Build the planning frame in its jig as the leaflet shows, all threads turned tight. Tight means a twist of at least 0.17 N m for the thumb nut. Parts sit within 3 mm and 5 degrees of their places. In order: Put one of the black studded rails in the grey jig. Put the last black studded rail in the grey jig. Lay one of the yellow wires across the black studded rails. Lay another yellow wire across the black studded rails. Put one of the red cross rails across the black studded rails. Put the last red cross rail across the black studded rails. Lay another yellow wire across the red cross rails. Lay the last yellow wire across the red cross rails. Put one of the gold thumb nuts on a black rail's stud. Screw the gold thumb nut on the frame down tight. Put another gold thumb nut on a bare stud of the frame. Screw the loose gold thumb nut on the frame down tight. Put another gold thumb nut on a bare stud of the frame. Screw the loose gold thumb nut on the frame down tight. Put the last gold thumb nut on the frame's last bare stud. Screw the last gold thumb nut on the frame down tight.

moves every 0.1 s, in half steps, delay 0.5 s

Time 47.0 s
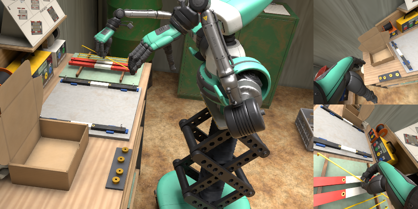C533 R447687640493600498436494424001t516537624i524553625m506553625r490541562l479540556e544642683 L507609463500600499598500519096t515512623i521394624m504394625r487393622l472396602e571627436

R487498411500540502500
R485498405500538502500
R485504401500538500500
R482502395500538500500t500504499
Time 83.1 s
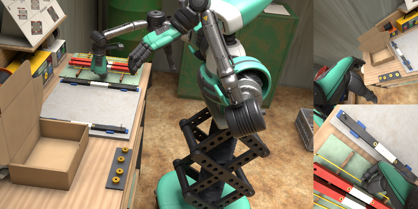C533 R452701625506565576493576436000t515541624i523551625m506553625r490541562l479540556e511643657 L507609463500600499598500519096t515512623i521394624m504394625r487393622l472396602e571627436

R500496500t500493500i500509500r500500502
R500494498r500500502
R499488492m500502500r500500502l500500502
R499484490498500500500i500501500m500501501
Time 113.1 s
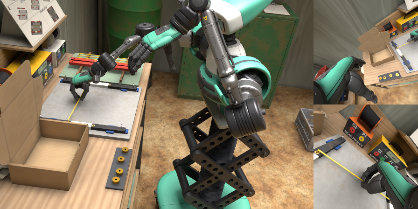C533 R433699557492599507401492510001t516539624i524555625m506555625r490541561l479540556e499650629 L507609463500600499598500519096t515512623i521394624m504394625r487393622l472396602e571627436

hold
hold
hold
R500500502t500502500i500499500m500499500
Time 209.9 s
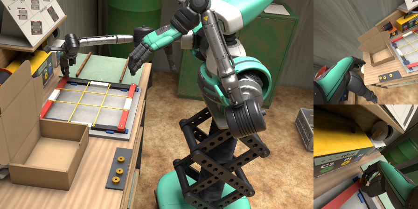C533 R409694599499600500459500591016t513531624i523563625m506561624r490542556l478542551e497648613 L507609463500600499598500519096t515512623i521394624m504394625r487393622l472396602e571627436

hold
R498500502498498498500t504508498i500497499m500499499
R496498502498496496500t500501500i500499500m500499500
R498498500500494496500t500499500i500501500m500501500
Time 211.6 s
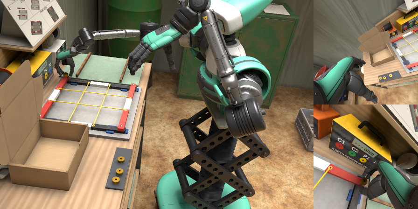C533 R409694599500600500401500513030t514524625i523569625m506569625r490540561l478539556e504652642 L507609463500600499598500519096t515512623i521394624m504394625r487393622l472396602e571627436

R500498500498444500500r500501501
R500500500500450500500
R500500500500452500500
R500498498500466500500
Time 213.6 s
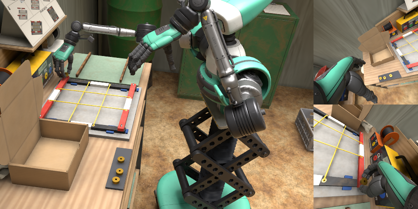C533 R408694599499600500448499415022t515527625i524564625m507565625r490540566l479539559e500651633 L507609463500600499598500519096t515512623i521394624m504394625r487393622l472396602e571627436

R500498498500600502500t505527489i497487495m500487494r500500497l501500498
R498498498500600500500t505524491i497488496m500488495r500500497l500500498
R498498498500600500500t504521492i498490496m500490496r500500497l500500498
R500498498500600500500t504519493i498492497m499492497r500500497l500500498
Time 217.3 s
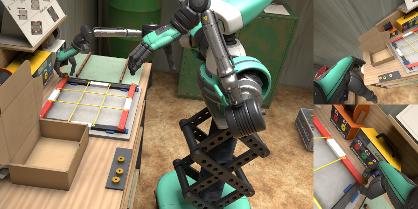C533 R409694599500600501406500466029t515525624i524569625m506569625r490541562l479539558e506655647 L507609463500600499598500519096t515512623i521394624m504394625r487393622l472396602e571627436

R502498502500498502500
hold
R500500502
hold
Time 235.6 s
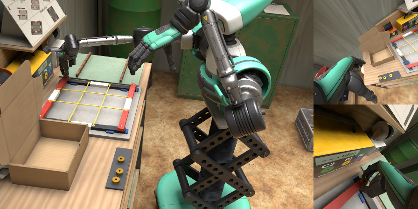C533 R409694599499600500462500593016t514531624i524562625m506562625r490541556l478541551e497648613 L507609463500600499598500519096t515512623i521394624m504394625r487393622l472396602e571627436

Rt502510497i499495498m500495498
R502498500500498500500t500503500i500498500m500498500
R502498500500496500500t500499500i500501500m500501500
R502500500500492500500t500499500i500501500m500501500
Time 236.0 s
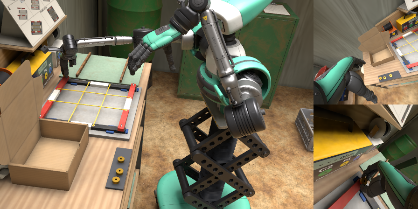C533 R409694599499600500467500594016t515531624i524563625m506561625r490543556l478542551e498647607 L507609463500600499598500519096t515512623i521394624m504394625r487393622l472396602e571627436

R500500500500488500500t500498500i500502500m500502500
R500500500500478500500t500498500i500502500m500502500
R500500500500462500500t500496500i500504500m500504500
R500500500500436500500t500497500i500502500
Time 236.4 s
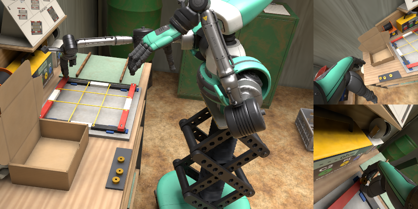C533 R409694599499600500466500594017t515530624i524564625m506562625r490543556l478542551e498647607 L507609463500600499598500519096t515512623i521394624m504394625r487393622l472396602e571627436

R502500502500414500500e518512613
R502500502500400498500t500499500i500501500m500502500r500498504l501498502
R502500502500392498500t500499500r500499504l501497503
R502500502498388500500r500498507l501498505
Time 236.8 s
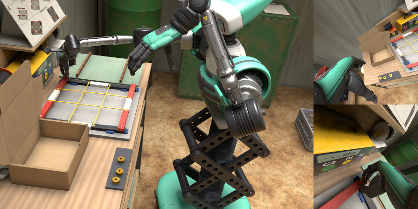C533 R409694598499600500453499588022t515528624i524566625m506565625r490543556l478542551e498649614 L507609463500600499598500519096t515512623i521394624m504394625r487393622l472396602e571627436

R500498502498390500500t500499500m500501500e526502558
R498498502498398500500r500500504
R498498502498406500500r500500502l500500502
R498498502498410500500r500500502
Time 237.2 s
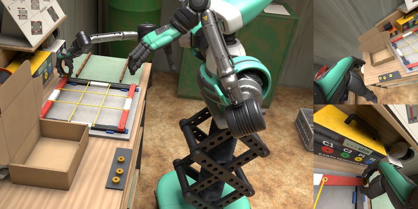C533 R409694598500600501409500541027t515526624i524568625m506568625r490541558l478540552e501652635 L507609463500600499598500519096t515512623i521394624m504394625r487393622l472396602e571627436

R498498500498416500500r500500502l500500502
R498500500500422500500
R498500500500434502500r500500501l501500501
R500498498500462502500
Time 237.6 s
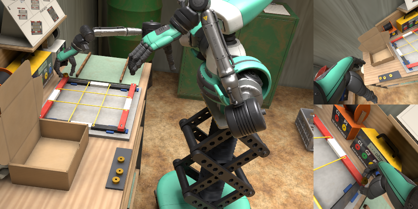C533 R409694599500600501406500465029t515525624i524569625m506569625r490541564l479539557e506653647 L507609463500600499598500519096t515512623i521394624m504394625r487393622l472396602e571627436

R502498500500488500500
R502500502
R500500502500500500500
hold
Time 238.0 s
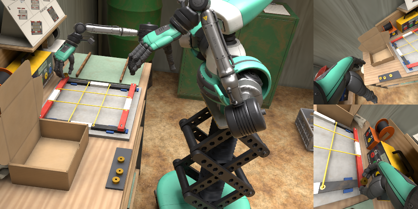C533 R409694599499600500443500418029t515525624i524569625m506569625r490541566l478539559e503653639 L507609463500600499598500519096t515512623i521394624m504394625r487393622l472396602e571627436

hold
R500498498500502500500t500503500i499496500m500496500
R500498500500506500500t500504500i499495500m500495500
R498500502500510500500i500495500m500495500
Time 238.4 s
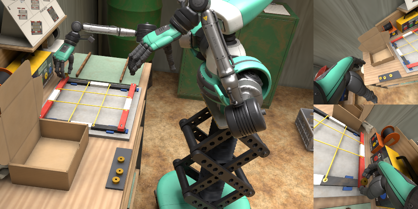C533 R409694599499600500452499412029t515525624i524569625m506569625r490540566l479539559e500651633 L507609463500600499598500519096t515512623i521394624m504394625r487393622l472396602e571627436

R500500502500520500500t500503500i500496500m500496500e510504533
R500500502500548500500t500503500m500497500
R502500500500574500500t500505499i499497499m500497499
R502500500500586500500t502518494i498491497m500492496r500500497l500501498
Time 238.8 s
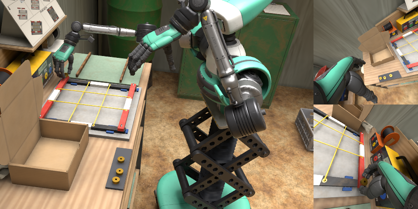C533 R409694598499600499451499413026t515526624i524567625m506567625r490540566l479539559e500651633 L507609463500600499598500519096t515512623i521394624m504394625r487393622l472396602e571627436

R502500498498590500500t504529488i498485494m499486493l500500497
R502498498498594502500t504526490m499487494r500500497
R502498498500596500500i498485495r500500497l501501498
R500498496500598500500t505523491m500488495l501501498e481490461
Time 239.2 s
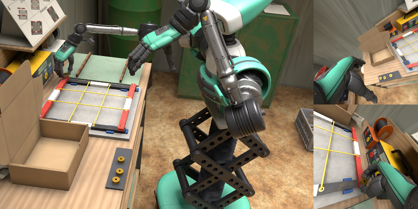C533 R409694599499600500430500428019t515529624i524564626m506563626r490540566l479539559e503652641 L507609463500600499598500519096t515512623i521394624m504394625r487393622l472396602e571627436

R500498496500600500500t505522492i497487496m500489496r500500497l501501498
R500498498500600500500t505520493i498488496m500490496l500500498
R500498498500600500500t504518494i498490497m500492497r500501497l500500498
R500498498500590500500t504515495i499491497m500493497l500500498e474484398
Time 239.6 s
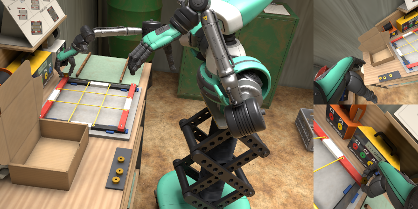C533 R409695599499600500401499488015t513532623i524563625m505562624r490540563l479539556e506652648 L507609463500600499598500519096t515512623i521394624m504394625r487393622l472396602e571627436

R500498498500572500500t503513496i499492498m500494498r500501497l500501498
R500498498500562498500t503512497m500495498
R500498498500552498500t503512497i499493498r500501498
R502498498500532498500t504512497m500496498l500501499
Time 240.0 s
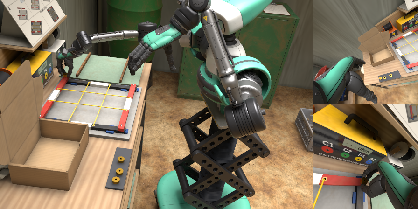C533 R409695599499600499418499558015t514531624i524562625m505561625r490540560l479540554e501651637 L507609463500600499598500519096t515512623i521394624m504394625r487393622l472396602e571627436

Ri499495498r500501499
Rt504511497
hold
Rt503508498i499495499m500497499
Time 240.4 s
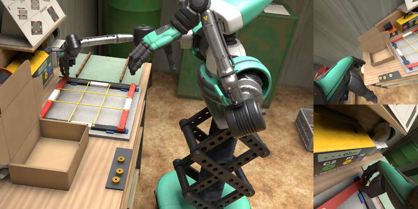C533 R409695599499600499458500591016t514530624i524562625m506561625r490542557l478541551e498648616 L507609463500600499598500519096t515512623i521394624m504394625r487393622l472396602e571627436

R502498498500498500500t501502500i500499500m500499500
R502498498500496500500t500499500i500501500m500501500
R502498498500492498500t500499500i500501500m500501500
R502500498500488498500t500498500i500502500m500502500
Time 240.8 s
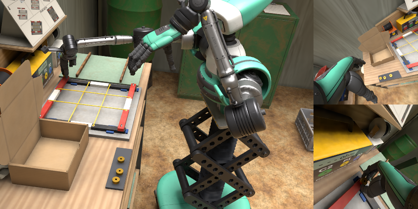C533 R409695599499600500467500594017t514530624i524562625m506561625r490543556l478542551e498646607 L507609463500600499598500519096t515512623i521394624m504394625r487393622l472396602e571627436

R502500500500478498500t500497500i500502500m500502500
R502500500500462500500t500496500i500505500m500506500r500499502l500499501
R502500502500436500500t501497500r500499504l500498504
R502500502500414498500l501498506e518508613
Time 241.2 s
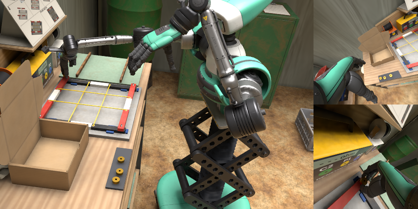C533 R409694599498600500465499594019t514529624i524564626m506563625r490543556l478542551e498647609 L507609463500600499598500519096t515512623i521394624m504394625r487393622l472396602e571627436

R502498502498400498500r500499506l500500504
R502500502498392498500m501500500l501500502
R500500502500390500500r500499505l500500502
R500498500500394500500r500500502
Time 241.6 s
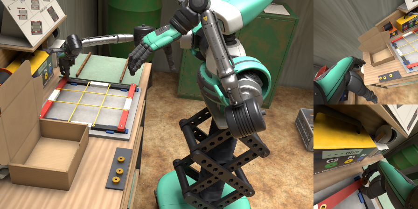C533 R409694598499600501444499583027t514526624i524568626m506567625r490542557l478541551e498648618 L507609463500600499598500519096t515512623i521394624m504394625r487393622l472396602e571627436

R500498500498400500500r500500502l500500502e514502531
R498498502498406500500
R496498502498410500500
R498498500498416500500l501500501
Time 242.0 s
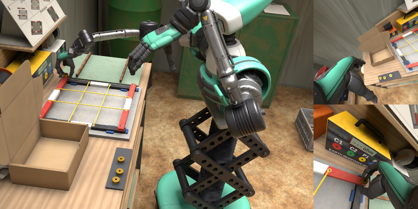C533 R409695599500600500402500522030t515525624i524570626m506569625r490541563l478540556e503651641 L507609463500600499598500519096t515512623i521394624m504394625r487393622l472396602e571627436

R498500500498422500500
R500498500500432500500l500499501
R502498498500458500500
hold
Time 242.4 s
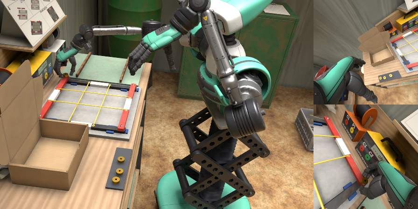C533 R409694599499600501413500451030t515525624i524570626m507569625r490540566l478540558e506652648 L507609463500600499598500519096t515512623i521394624m504394625r487393622l472396602e571627436

hold
hold
R500500502
hold
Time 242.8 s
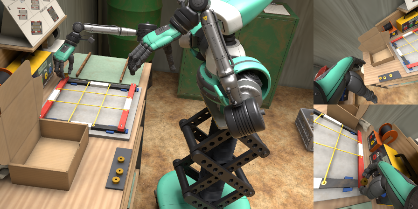C533 R409694599499600499450499413030t515525624i524570626m507569625r490540566l479539559e501651637 L507609463500600499598500519096t515512623i521394624m504394625r487393622l472396602e571627436

R500500502
R500500502
R500500502
hold
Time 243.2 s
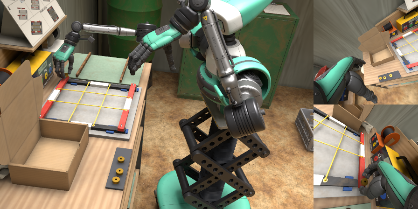C533 R409694599499600500452499412030t515525624i524570626m507569625r490540566l478539560e500651634 L507609463500600499598500519096t515512623i521394624m504394625r487393622l472396602e571627436

hold
Ri500498500m500499500
R500500500t500504500i500494500m500495500
R498500500500504500500m500495500
R498500500500512500500t500504500i500494500m500495500
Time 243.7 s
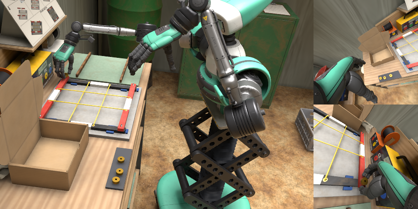C533 R409694599499600500452499412030t515525624i524570626m507569625r490540566l478539560e500651634 L507609463500600499598500519096t515512623i521394624m504394625r487393622l472396602e571627436

R500500502500522502500t500504501m500496500
R500498502500548502500t500501501
R502500502500574500500t501511497i498493498m499494498r500500499l501500499e527502566
R502500500500586500500t503521492i498488496m499489495r500500497l501500497
R502500500498590500500t502518493i498491496m499491495e514500527
R502498498498592500500t502510497i499494498m500494497r500500497l501500497
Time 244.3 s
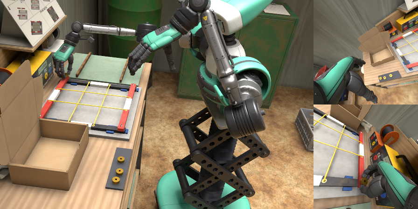C533 R409695599500600500449500414021t515528624i524564626m507564625r490540566l478539560e501651635 L507609463500600499598500519096t515512623i521394624m504394625r487393622l472396602e571627436

R502498498498596500500t502508498m500495498r500500497l501501497
R500498498500600500500t502511497i498493498m500493497
R500498498500600500500t503513496i498492498m500492497r500500497l500500498
R500498498500600500500r499500497l500500498
